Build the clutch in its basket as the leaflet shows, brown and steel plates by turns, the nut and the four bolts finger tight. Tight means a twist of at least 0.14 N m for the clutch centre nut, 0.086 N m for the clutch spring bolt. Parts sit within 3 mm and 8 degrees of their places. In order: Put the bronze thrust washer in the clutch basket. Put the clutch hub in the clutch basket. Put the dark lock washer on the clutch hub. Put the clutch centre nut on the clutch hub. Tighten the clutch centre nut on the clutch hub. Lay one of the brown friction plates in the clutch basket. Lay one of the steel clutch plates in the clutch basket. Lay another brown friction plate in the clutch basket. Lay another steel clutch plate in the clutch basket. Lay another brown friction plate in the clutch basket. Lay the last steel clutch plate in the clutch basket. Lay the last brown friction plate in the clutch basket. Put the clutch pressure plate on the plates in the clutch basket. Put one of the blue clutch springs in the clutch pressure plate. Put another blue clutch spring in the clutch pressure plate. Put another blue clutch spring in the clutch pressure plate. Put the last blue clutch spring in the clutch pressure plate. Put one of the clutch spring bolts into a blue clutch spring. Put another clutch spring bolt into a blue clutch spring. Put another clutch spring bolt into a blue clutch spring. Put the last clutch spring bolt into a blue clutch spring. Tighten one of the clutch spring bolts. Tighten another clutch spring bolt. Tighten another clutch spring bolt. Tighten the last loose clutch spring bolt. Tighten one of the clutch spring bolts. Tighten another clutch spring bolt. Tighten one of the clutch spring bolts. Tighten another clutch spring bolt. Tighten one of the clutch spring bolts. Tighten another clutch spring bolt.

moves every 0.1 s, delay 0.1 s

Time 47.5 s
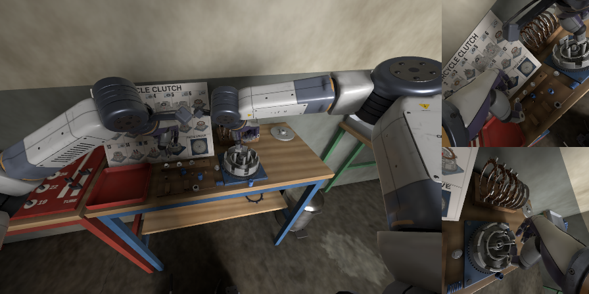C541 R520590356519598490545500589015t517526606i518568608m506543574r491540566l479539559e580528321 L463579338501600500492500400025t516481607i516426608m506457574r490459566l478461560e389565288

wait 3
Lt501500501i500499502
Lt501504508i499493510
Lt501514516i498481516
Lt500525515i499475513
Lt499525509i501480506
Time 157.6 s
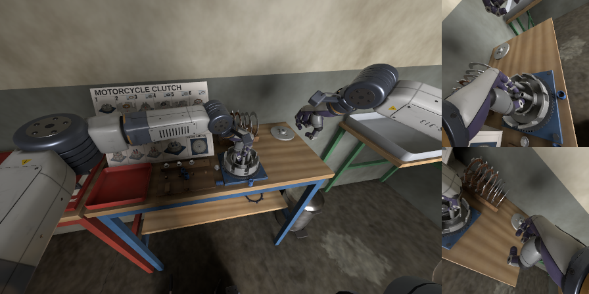C541 R571579359500600500482500598015t517526606i518568608m506543574r491540566l479539559e633547277 L520602356500600500422500437011t519471624i515436625m506455563r490457556l478458551e425549306

Lt499502500m500501503r500502502l500501501
Lt498501501i500499500r500501504l500501503
Lt497501501m500501508r500503505l501503504
Lt497501501m500500504r500501506l501501505
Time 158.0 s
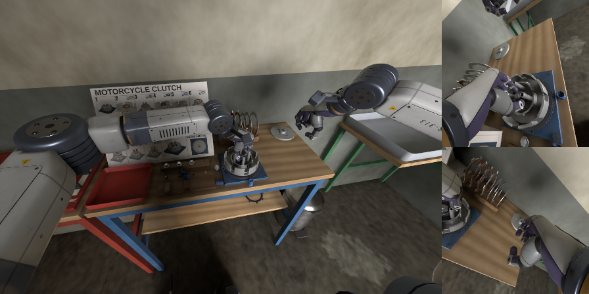C541 R571579359500600500482500598015t517526606i518568608m506543574r491540566l479539559e633547277 L520602356500600500422500437013t518473624i515434626m506456565r490459558l478460553e425549306

Lt498500500m500500503
Lm500500502r500500504l500500503
Lt499500500
Lm500500502r500500502l500500502
Lm500500502r500500502
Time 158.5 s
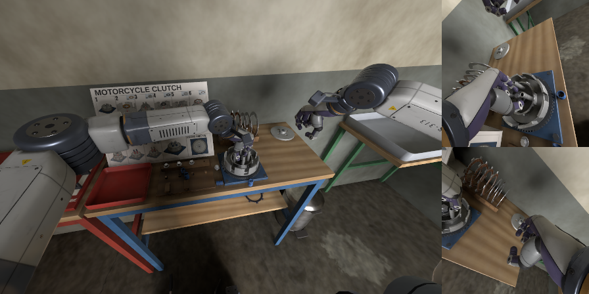C541 R571579359500600500482500598015t517526606i518568608m506543574r491540566l479539559e633547277 L520602356500600500422500437013t515473625i515434626m507456571r490460565l478461558e425549306

Li500499500m500500502
Lm500500502l501500501
Ri499500500 Lm500500502
Rt501497504i499504505
Rt501488514i497515514
Rt500474518i498529516
Rt498468512i499532509
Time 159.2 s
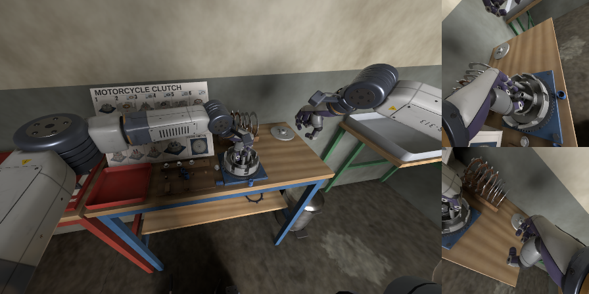C541 R571579359500600500482500598021t517522611i516573615m506543574r491540566l479539559e633547277 L520602356500600500422500437014t515473625i516433626m507456574r490460566l479461560e425549306

Rt499475504
Rt499487500
Rt499494499
hold
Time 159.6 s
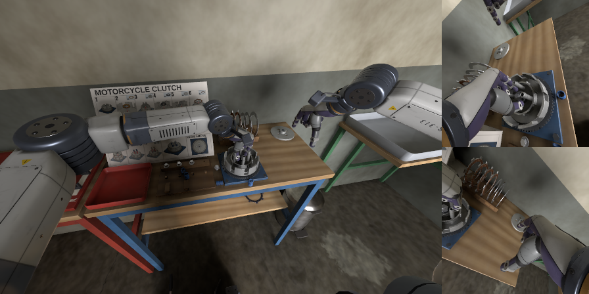C541 R571579359500600500482500598069t516490624i515605624m506543574r491540566l479539559e633547277 L520602356500600500422500437014t515473625i516433626m507456574r490460566l479461560e425549306

hold
hold
hold
Rt500514502i500485502 L500500500500495500500
Rt500515502i500483502 L500500500500489500500
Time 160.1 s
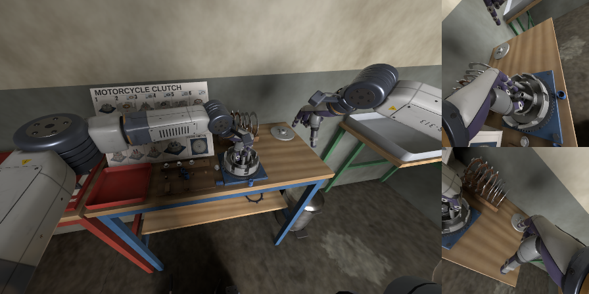C541 R571579359500600500482500598071t515488623i515605624m506543574r491540566l479539559e633547277 L520602356500600500423500437014t515473625i516433626m507456574r490460566l479461560e425548306

Rt500514501i500485501 L500500500500487500500
Ri500490500 L500499500500488500500e504491500
Ri500490500 L500494500500492500500
R498501500500499500500t500501498i500489500 L500488500
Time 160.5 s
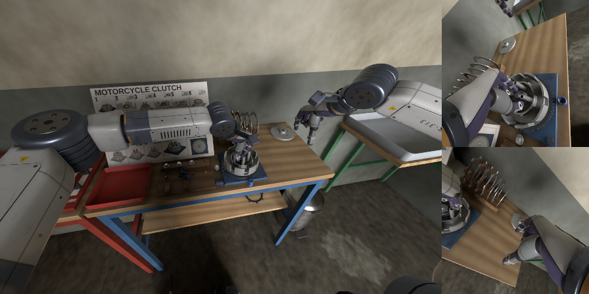C541 R571579359500600500482500598045t515505626i515586626m506543574r491540566l479539559e633547277 L520602356500600500435500424014t515473625i516433626m507456574r490460566l479461560e427545306

R489502499500495500500t500508500i500489500 L500486500
R477504498500489500500t500511500i500488500 L500485500
R462507498500481500500t500511500i500494500 L499484500
R450510497500475500500t500509500i500494500 L497485500
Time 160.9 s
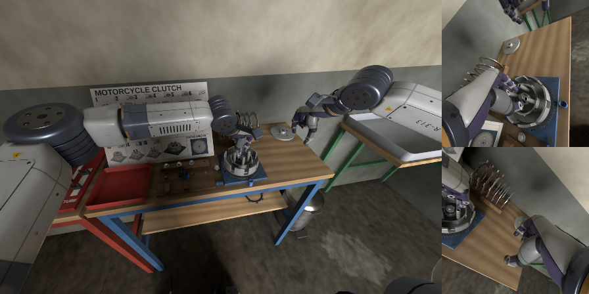C541 R567580359500600500474500597033t515510625i515574626m506543574r491540566l479539559e632546278 L520597356500600500436500424014t515473625i516433626m507456574r490460566l479461560e427543306

R444511497500473500500t500510500i500496500 L488489497500499500500e490490496
R444511497500473500500t500510500 L476491492500497500500
R443511496500473501500t500502499i500494499e478490531 L460489486500495500500
R446511496500474501500t500505499i501492498m500500497r500500497l500500498e475490531 L451487483500494500500
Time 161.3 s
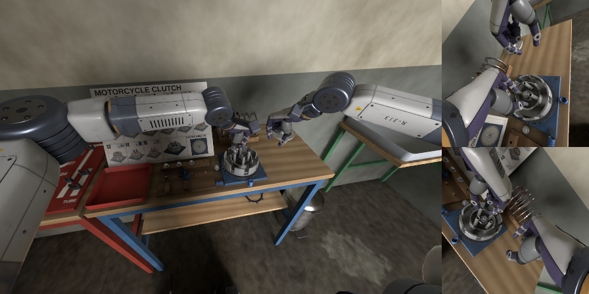C541 R544585357501600500440500580018t515522625i515568626m506543574r491540566l479539559e625542290 L514591354500600500437500422014t515473625i516433626m507456574r490460566l479461560e421539304

R458509497500479501500t500502499i500498499m500501500r499500500l500500501e480497525 L457488485500495500500
R471507498500486500500t500507499i500497499m500500499r499500499l500500499e486517521 L469492489499496500500
R484504499500492500500t500506499i500497499m500500497r500501498l500500498e491534517 L477494491499497500500
R493504500500496501500m500500497r500500497e497533509 L479495492499497501500
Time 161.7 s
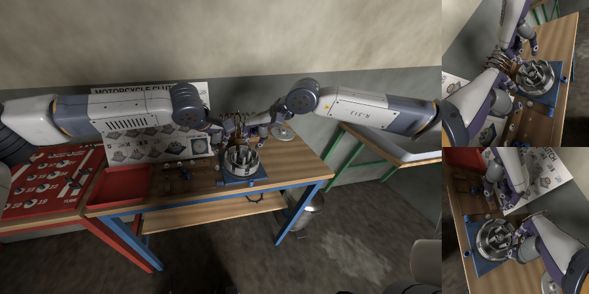C541 R527588356501600500419500559012t515526624i516563625m506544573r490540565l479539559e618543301 L498587348500600500443501418014t515473625i516433626m507456574r490460566l479461560e407536297

R498501500t500498501i500505501m500500502r500500502l500500501e499517503 L480495493
Ri499507502m500500502r500500502l500500502e499505501 L487497495500499500500
Rm500500502r500500502
Rm500500502r500500501l500500501
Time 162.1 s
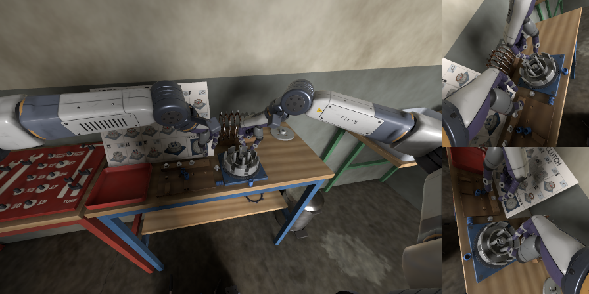C541 R524589356500600500417500556011t515528624i516564625m506543573r490540565l479539558e616551303 L490585345500600500446500416014t515473625i516433626m507456574r490460566l479461560e399535293

Rr500500501 L501500501
hold
R498502500
R496504500
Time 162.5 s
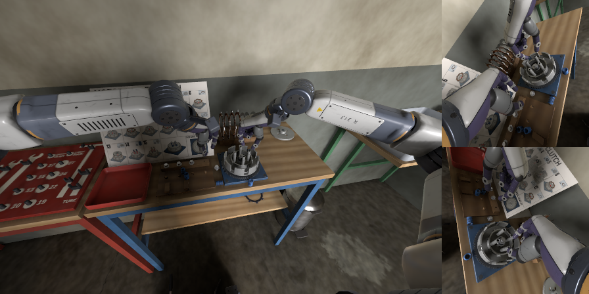C541 R524589356500600500417500556013t515527624i515567626m506543574r490540566l478539559e616551303 L490585345500600500446500416014t515473625i516433626m507456574r490460566l479461560e399535292

R494507500
R492508500
R491509500
R492510500
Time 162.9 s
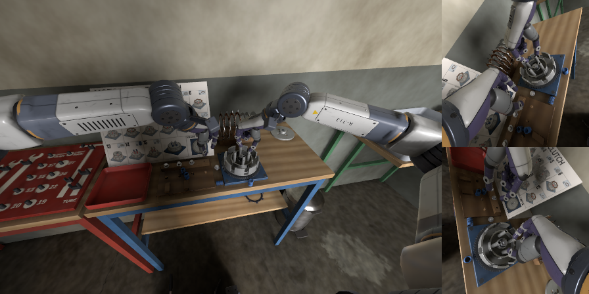C541 R522591356500600500417500556013t515527624i515567626m506543574r490540566l478539559e615552305 L490585345500600500446500416014t515473625i516433626m507456574r490460566l479461560e399535293

R495511500
R498511500
R500510500
R500510500
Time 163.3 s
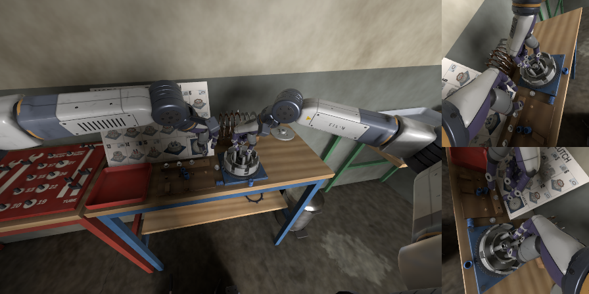C541 R520596356500600500417500556013t515527624i515567626m506543574r490540566l478539559e614553306 L490585345500600500446500416014t515473625i516433626m507456574r490460566l479461560e399535293

R500511500
R500511500
R500509500
R500507500
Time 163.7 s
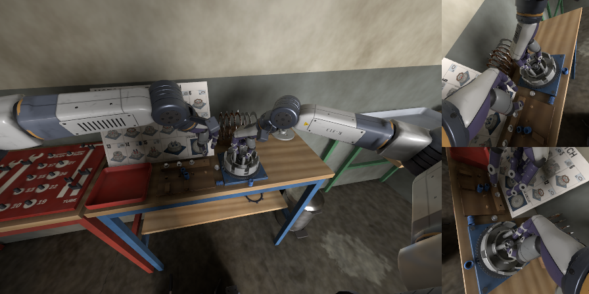C541 R520600356500600500417500556013t515527624i515567626m506543574r490540566l478539559e614555306 L490585345500600500446500416014t515473625i516433626m507456574r490460566l479461560e399535293

hold
hold
R500500500
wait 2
Rt500505500i500494500
R500499500500501499500
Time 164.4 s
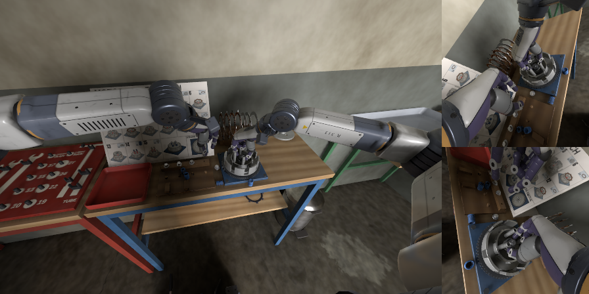C541 R520602356500600500417500556013t515527624i515567626m506543574r490540566l478539559e614556306 L490585345500600500446500416014t515473625i516433626m507456574r490460566l479461560e399535293

Rt500505500i501494500
R499499499500500500500t500501500
Rt501514496i502485495m500500498r500500499l501500499
R500500500t503528489i505472488m500500497r500500497l501500497
